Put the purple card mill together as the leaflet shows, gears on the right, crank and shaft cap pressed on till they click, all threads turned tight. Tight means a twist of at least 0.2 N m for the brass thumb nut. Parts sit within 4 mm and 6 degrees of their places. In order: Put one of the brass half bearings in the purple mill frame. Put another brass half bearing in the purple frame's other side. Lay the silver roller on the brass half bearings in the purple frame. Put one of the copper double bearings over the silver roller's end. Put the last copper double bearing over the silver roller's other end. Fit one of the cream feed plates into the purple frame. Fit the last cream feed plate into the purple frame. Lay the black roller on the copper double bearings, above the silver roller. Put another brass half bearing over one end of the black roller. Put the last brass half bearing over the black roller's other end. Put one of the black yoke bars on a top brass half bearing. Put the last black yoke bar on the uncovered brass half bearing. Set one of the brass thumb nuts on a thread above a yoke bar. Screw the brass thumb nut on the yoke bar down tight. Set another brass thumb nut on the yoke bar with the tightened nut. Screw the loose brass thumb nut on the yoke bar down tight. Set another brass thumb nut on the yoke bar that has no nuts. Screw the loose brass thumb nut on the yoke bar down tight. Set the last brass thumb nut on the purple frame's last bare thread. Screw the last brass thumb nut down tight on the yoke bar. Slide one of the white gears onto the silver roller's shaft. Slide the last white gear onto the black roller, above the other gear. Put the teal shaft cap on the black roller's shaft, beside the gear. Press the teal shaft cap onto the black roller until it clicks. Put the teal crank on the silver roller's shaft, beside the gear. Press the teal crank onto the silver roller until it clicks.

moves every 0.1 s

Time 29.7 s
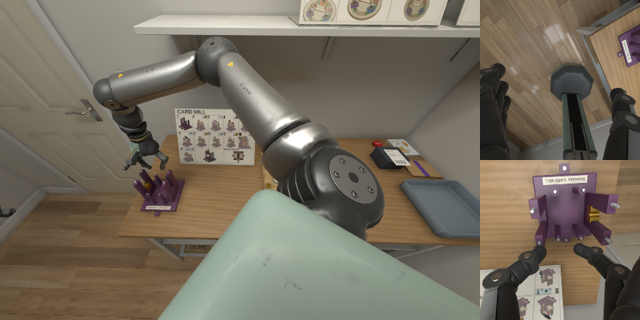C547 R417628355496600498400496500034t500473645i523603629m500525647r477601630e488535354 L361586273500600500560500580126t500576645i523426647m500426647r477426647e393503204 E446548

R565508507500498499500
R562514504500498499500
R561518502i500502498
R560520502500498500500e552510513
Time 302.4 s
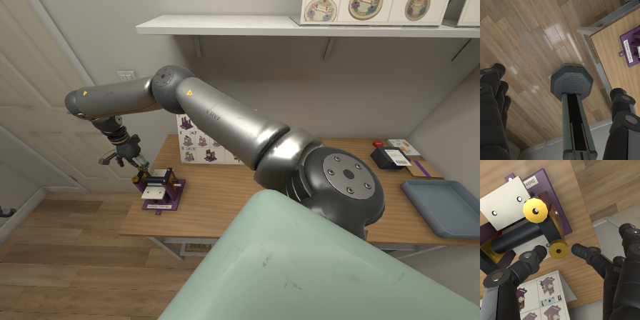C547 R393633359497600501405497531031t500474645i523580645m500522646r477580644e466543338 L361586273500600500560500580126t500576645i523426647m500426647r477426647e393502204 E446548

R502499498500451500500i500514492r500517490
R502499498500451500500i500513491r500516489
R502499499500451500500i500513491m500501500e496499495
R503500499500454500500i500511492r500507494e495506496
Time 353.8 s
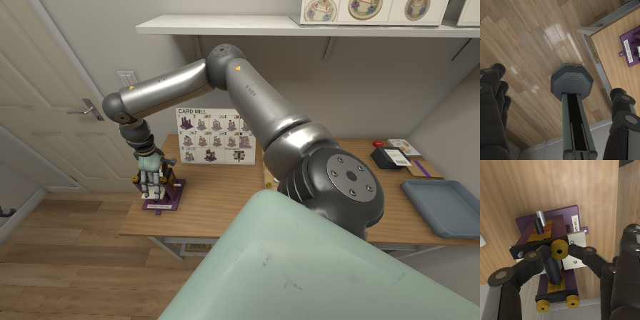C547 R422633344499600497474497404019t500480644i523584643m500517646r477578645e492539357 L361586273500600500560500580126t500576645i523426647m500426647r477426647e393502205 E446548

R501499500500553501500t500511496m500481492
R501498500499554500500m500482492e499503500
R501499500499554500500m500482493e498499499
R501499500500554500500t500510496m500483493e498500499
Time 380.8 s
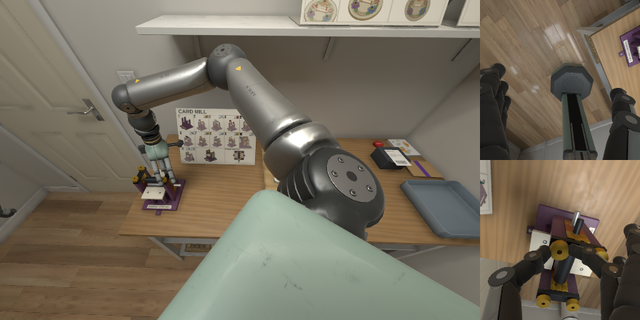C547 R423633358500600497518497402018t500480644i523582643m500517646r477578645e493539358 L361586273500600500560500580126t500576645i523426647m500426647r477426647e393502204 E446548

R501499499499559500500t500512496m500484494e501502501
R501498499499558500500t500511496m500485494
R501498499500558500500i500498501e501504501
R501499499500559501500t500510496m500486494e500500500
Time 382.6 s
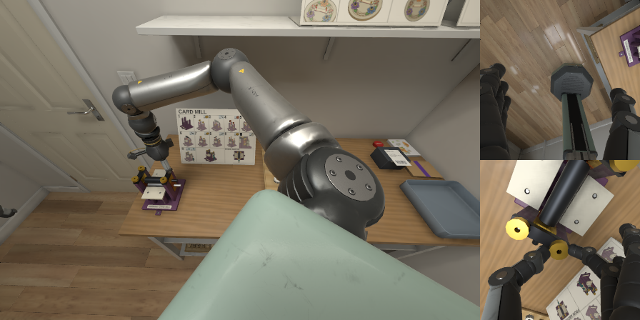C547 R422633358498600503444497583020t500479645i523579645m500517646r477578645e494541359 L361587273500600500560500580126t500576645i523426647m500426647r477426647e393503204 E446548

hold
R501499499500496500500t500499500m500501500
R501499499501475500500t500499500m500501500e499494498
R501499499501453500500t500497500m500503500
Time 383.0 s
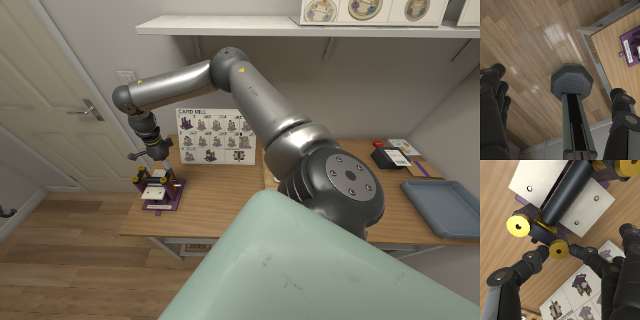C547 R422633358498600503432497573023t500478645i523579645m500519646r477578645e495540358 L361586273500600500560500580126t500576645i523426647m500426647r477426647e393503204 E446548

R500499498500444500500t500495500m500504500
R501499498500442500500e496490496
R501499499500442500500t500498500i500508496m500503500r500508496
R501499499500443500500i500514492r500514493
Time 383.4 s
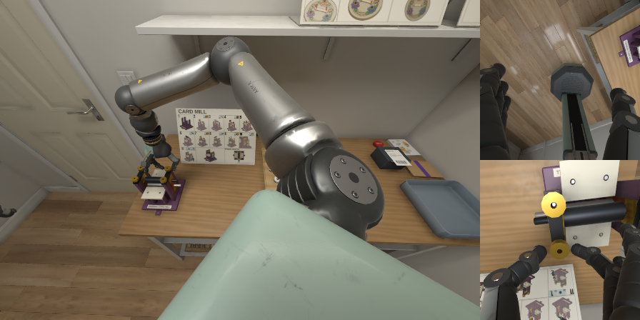C547 R422633358497600500400497496031t500473645i523580645m500522646r477579644e495535358 L361586273500600500560500580126t500576645i523426647m500426647r477426647e393503204 E446548

R501499498501442500500i500514492m500502500r500514492e494489494
R501499498501442500500i500512492r500513491
R501499498500442500500i500509493r500512491
R501499499500442500500e489488490
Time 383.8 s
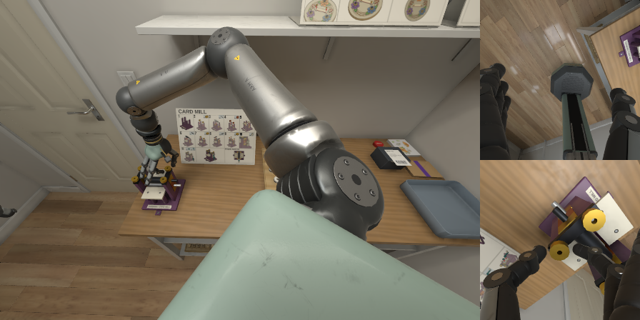C547 R422633358498600497440497420033t500473645i523596635m500524646r477596634e493530355 L361586273500600499560500580126t500576645i523426647m500426647r477426647e393503204 E446548

R501499500501443500500r500506495e490492492
R501499499501443500500e492500496
R502499499501445500500e493505498
R501499499501445500500i500505496r500501499e493505498
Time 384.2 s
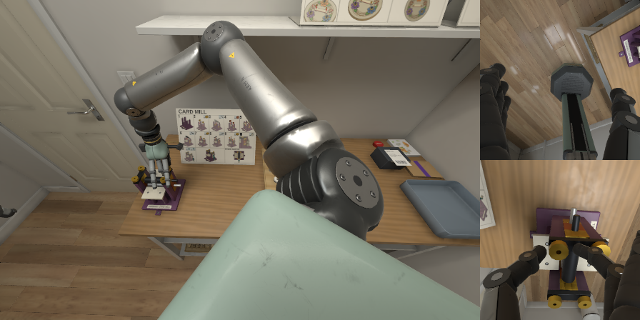C547 R423633358500600497521497402033t500473645i523596635m500524646r477602630e491528354 L361586273500600500560500580126t500576645i523426647m500426647r477426647e393503204 E446548

R501499499500444500500i500503497e494507499
R501500499500442499500i500504497e494507499
R501500500501442500500i500505496e495508500
R501499500501442500500e497507501
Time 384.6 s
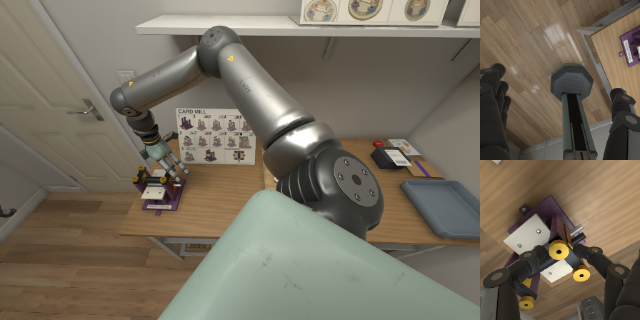C547 R423633358502600499588497452033t500473645i523600631m500524646r477602629e490530354 L361586273500600500560500580126t500576645i523426647m500426647r477426647e393502204 E446548

R502499499501442500500e497505500
R501499499501443500500e497502499
R501499499501442500500e497502499
R501499499500442500500e497499498
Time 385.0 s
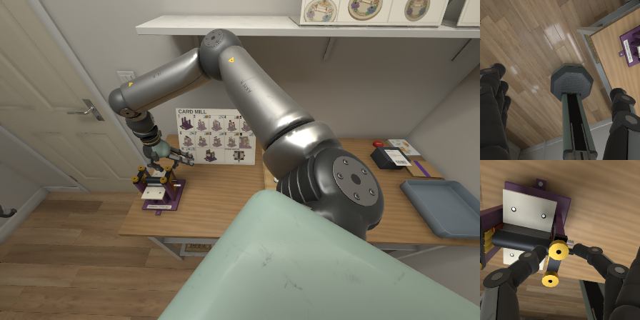C547 R423633358502600502592497538033t500473645i523601630m500524646r477602629e490531354 L361586273500600500560500580126t500576645i523426647m500426647r477426647e393503204 E446548

R501499499500443499500e499502500
R500498500501444500500
R501499500500461500500
R501499499500485500500
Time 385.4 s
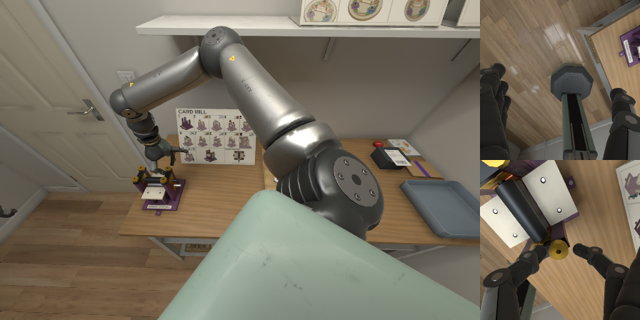C547 R423633358501600503541497591033t500473645i523601630m500524646r477602629e490530354 L361587273500600499560500580126t500576645i523426647m500426647r477426647e393503204 E446548

hold
R501499499
Rt500502500
Rt500505500m500496500
R501499499500501500500t500505500
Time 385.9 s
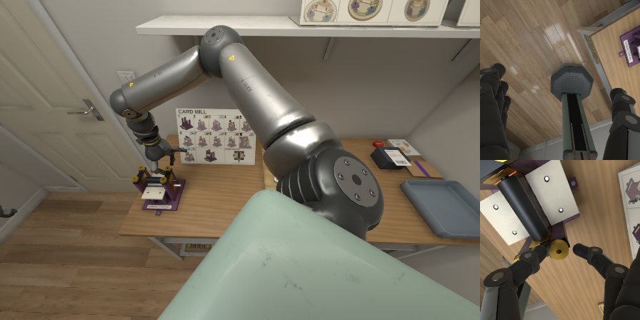C547 R423633358501600503539497592031t500475645i523601630m500524646r477602629e490530354 L361587273500600500560500580126t500576645i523426647m500426647r477426647e393503204 E446548

Rt500505500m500496500
Rt500504500m500496500
Rt500506498i500500499m500492498r500499501
R501499499500502500500t500514494i500498502m500480492r500496504
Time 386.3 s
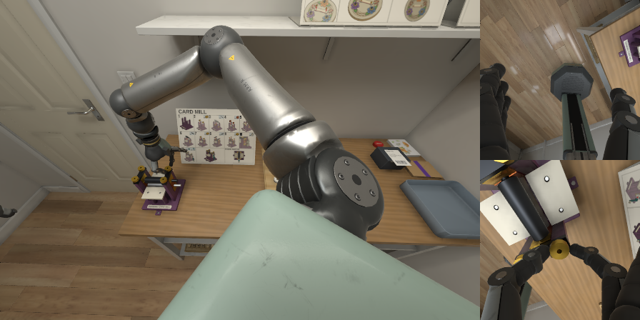C547 R423633358501600503539497592023t500478645i523601631m500519646r477602629e490530354 L361587273500600500560500580126t500576645i523426647m500426647r477426647e393503204 E446548

R501499500500520500500t500514494i500494505r500494505
R501499500500542500500t500515495i500494505m500480492r500494505
R501499499500555500500t500516494i500493505m500479491r500494505
R502499499500558500500t500518493i500494504m500476489r500494505
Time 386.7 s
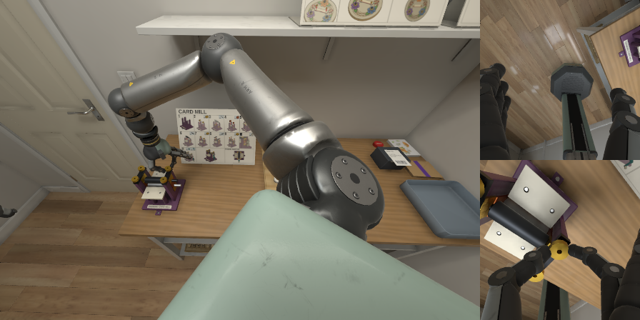C547 R423633358503600502581497558019t500480644i523594636m500517645r477596635e490534355 L361587273500600500560500580126t500576645i523426647m500426647r477426647e393503204 E446548

R502499499500557500500t500517493i500496503m500477490r500493505
R502499499500557500500t500516494i500494503m500478491e497507500
R502499499500558501500i500495503m500479491
R502498499500558500500i500497502r500496502e499502500
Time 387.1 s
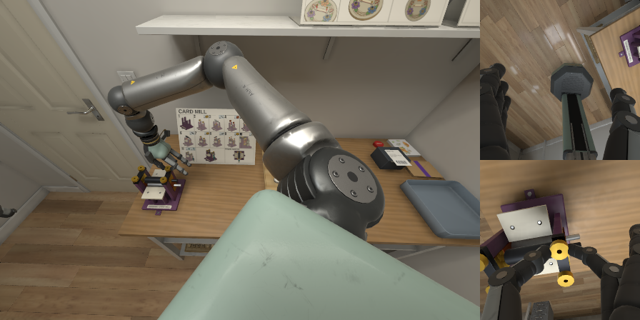C547 R423633358503600499597497476019t500480644i523587641m500517645r477589640e491538357 L361586273500600500560500580126t500576645i523426647m500426647r477426647e393502204 E446548

R502499499500559500500t500515495i500495503m500480492r500495503e498500499
R501499499500558500500i500496502m500481492r500495503
R501498499500558500500t500514495i500498501m500482493r500495503e501504501
R502499499499559500500i500499500
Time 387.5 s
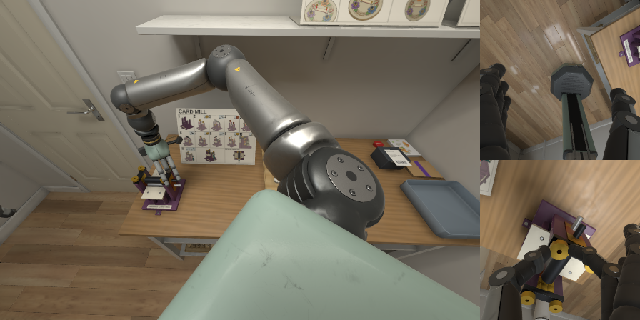C547 R423633358501600498542497409019t500480645i523583643m500517646r477584643e492539357 L361586273500600500560500580126t500576645i523426647m500426647r477426647e393502204 E446548

R501499499500558501500t500513495i500498501m500483493r500498501e503507503
R501499499500558501500t500512496m500484494e503502502
R501498499500558500500i500497501m500485494
R501498499499558500500r500499500e501504501
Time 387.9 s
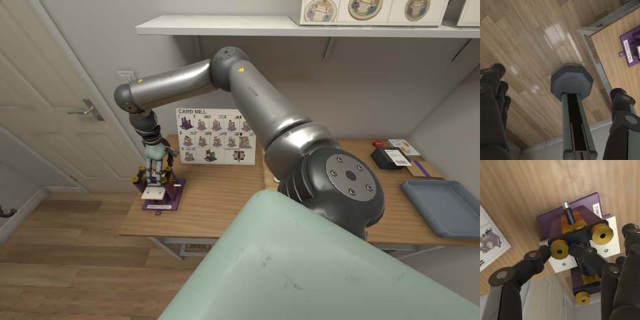C547 R422633358499600498457497410019t500480645i523581644m500517646r477582644e494541359 L361586273500600500560500580126t500576645i523426647m500426647r477426647e393503204 E446548

R501499499499559501500t500511496e500500500
R501499499500559500500i500498501m500486494r500499500
R501498499500558500500r500498501e498500499
R501499499500557501500r500497501e497496498
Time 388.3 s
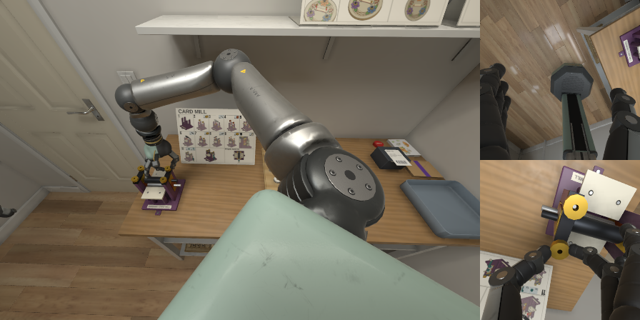C547 R422633358497600499403497477020t500480645i523578645m500518646r477580644e496541359 L361586273500600500560500580126t500576645i523426647m500426647r477426647e393502204 E446548

R500498499500558501500m500484494e496498498
R500498499499558501500t500512495m500482493e495497497
R501499499499558500500e494499497
R501498500500557500500
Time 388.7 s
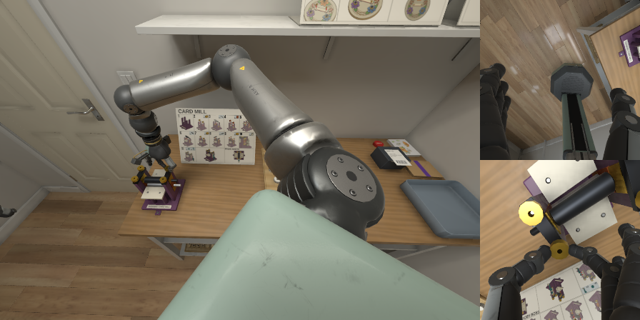C547 R422633358497600502420497560019t500480645i523578645m500518646r477578645e495539359 L361586273500600499560500580126t500576645i523426647m500426647r477426647e393502204 E446548

R501498500500539500500
R501498500500516501500
hold
hold
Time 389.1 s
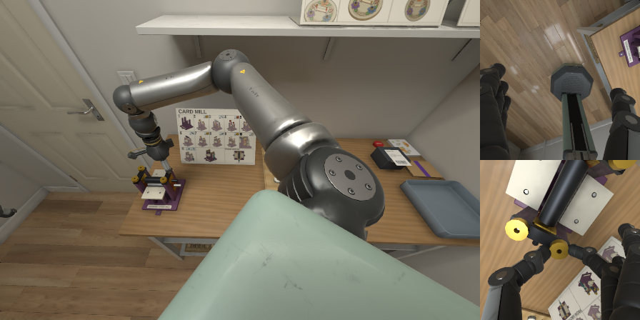C547 R422633358498600503446497584019t500480645i523578645m500517646r477578645e495542359 L361586273500600499560500580126t500576645i523426647m500426647r477426647e393503204 E446548

Rt500512496m500485494
Rt500505499m500494498
Rt500499500m500501500
R501498499500496500500
R501499499500475500500m500501500e496493497
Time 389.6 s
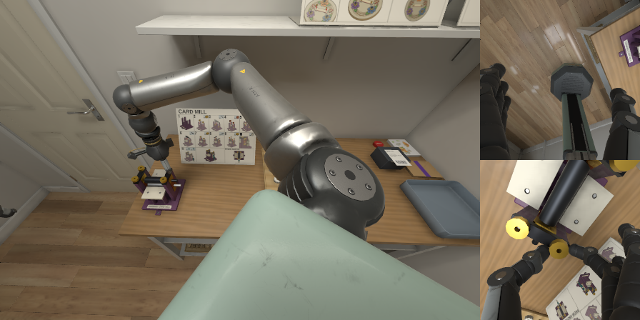C547 R422633358498600503444497583023t500478645i523578645m500519646r477578645e495542359 L361586273500600500560500580126t500576645i523426647m500426647r477426647e393503204 E446548

R500499499501453500500t500500499
R501499498501444500500t500498500m500502500
R501500498500442499500t500496500m500503500e496491496
R501500499500441499500m500503500
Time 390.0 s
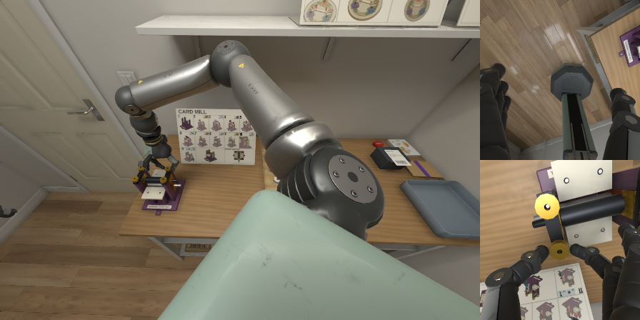C547 R422633358497600500400497508027t500476645i523578645m500521646r477578645e495537358 L361586273500600500560500580126t500576645i523426647m500426647r477426647e393503204 E446548

R500499499501441500500t500498500i500503499r500503499
R501499498501442500500i500514493m500502500r500513493e495488494
R502499498500442500500i500518489m500502501r500517491
R501498499500442500500i500516489r500518488
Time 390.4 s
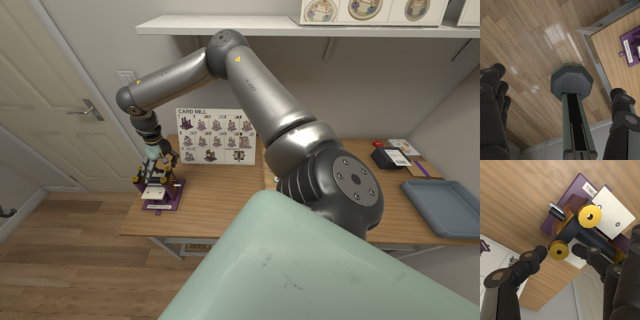C547 R422633358498600498431497428031t500474645i523592638m500523646r477591638e494532356 L361586273500600500560500580126t500576645i523426647m500426647r477426647e393503204 E446548

R501499499501441500500i500509493r500513491e489488490
R501499499501443500500m500501500r500505495
R501499499500444500500r500504497e491499495
R501499499500445500500r500504496e493504498
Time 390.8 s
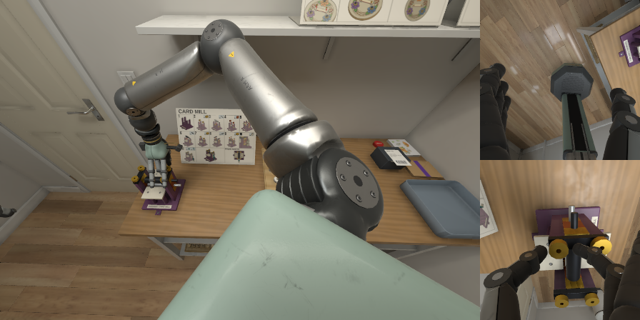C547 R422633358500600497510497401032t500474645i523596635m500524647r477597634e491528354 L361586273500600500560500580126t500576645i523426647m500426647r477426647e393503205 E446548

R502500499501445500500i500504497r500507494e494506499
R502499500501444500500r500504496e494509500
R502499500501445500500i500504497r500504496e495508500
R501499499501444500500i500504496e495505499
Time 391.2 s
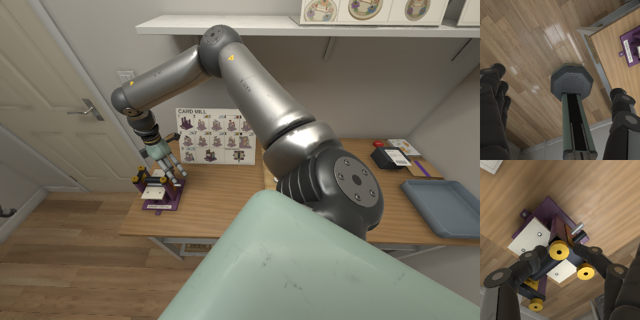C547 R423633358502600498581497441032t500474645i523600632m500524647r477601630e490530354 L361586273500600499560500580126t500576645i523426647m500426647r477426647e393502204 E446548

R501499499500442500500e494506499
R501499499500442500500i500503497e495505499
R501499499501442500500e497505500
R501499499501442500500
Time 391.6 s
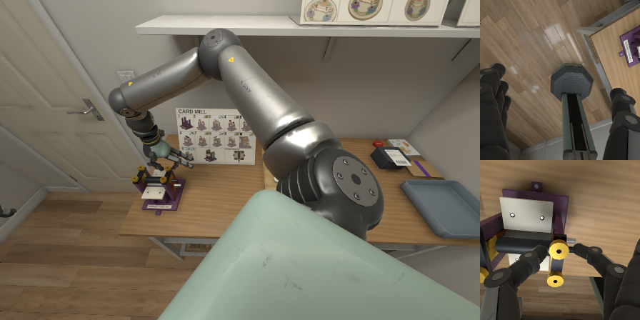C547 R423633358503600501597497525032t500474645i523599632m500524647r477602629e490531354 L361586273500600500560500580126t500576645i523426647m500426647r477426647e393503204 E446548

R501499500501442500500e497501499
R500499500501442500500e499502500
R501500499500443500500i500504496e499502500
R501498499500460500500
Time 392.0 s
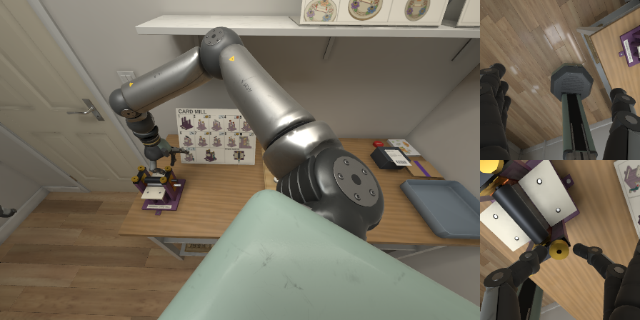C547 R423633358501600503545497589032t500474645i523600632m500524647r477602629e490531354 L361586273500600500560500580126t500576645i523426647m500426647r477426647e393503204 E446548

R501499499500484500500
R501499499500496500500
hold
Rt500501500i500503497m500499500
Rt500504500m500495500
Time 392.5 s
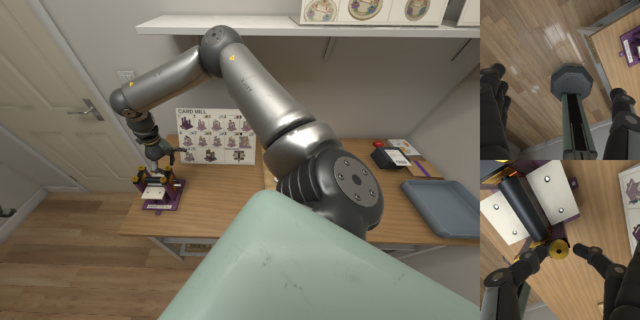C547 R423633358501600503538497592032t500475645i523599632m500524647r477602629e490530354 L361586273500600500560500580126t500576645i523426647m500426647r477426647e393503204 E446548

Rt500505500
Rt500505500m500495500
Rt500504499i500503497m500493498r500499501
Rt500513495i500501499m500481492r500497503
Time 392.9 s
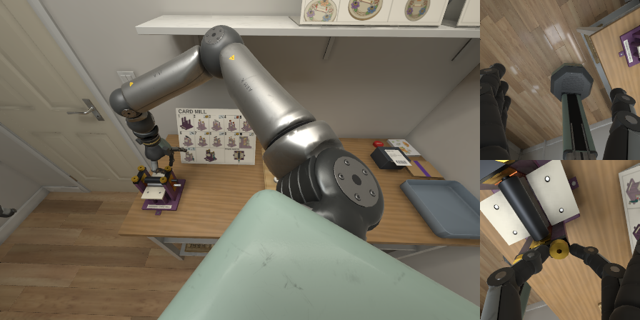C547 R423633358501600503539497592023t500478645i523599633m500519647r477602629e490530354 L361586273500600500560500580126t500576645i523426647m500426647r477426647e393503204 E446548

R501499499500501500500t500518493i500497502m500474488r500494505
R501499499500518500500t500517493i500495504m500477489r500494505
R501499499500541500500t500518493i500495504m500476489r500494505
R501499500500554500500i500497502r500494505
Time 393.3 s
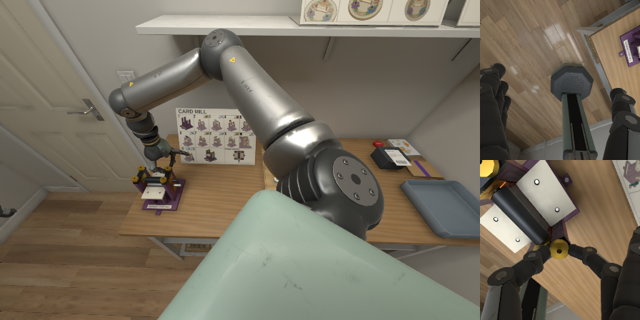C547 R423633358502600502564497577019t500480644i523592638m500517645r477596634e490532355 L361586273500600500560500580126t500576645i523426647m500426647r477426647e393503204 E446548

R501499500500558500500i500498502r500493505
R502499499500558500500m500477490r500493504
R502499499500558500500t500516494i500498501r500493504e498508501
R502499499500559500500m500478491r500493504e497503499
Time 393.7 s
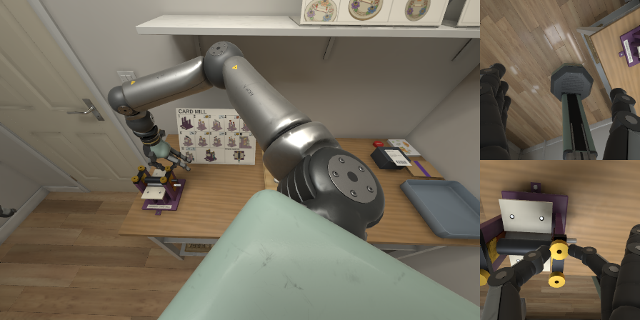C547 R423633358503600500600497500019t500480644i523589640m500517645r477588640e491537356 L361586273500600500560500580126t500576645i523426647m500426647r477426647e393502204 E446548

R502499499500559500500r500493504e498501499
R502499499500558500500m500479491r500493504e499502500
R502499499500557500500t500515494r500494503
R502499499500558500500e500504501
